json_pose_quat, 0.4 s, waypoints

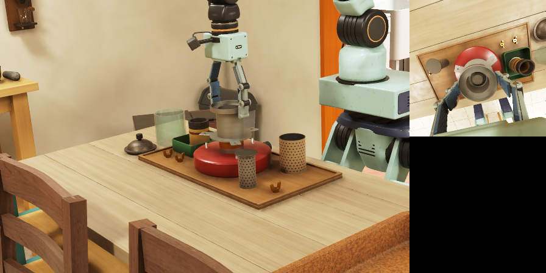R 528 2 155, 0 0 -100, -2 -100 0, 93. Base. Camera 1494 1187 547, -57 -77 -29, -79 61 -7
{"arm": {"position": [0.528, 0.002, 0.155], "rotation": [0.000, 1.000, -0.010, 0.000], "gripper": 0.093}, "base": [0.000, 0.000, 0.000]}

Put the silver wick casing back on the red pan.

{"arm": {"position": [0.527, 0.002, 0.148], "rotation": [-0.001, 1.000, -0.008, 0.001], "gripper": 0.084}}
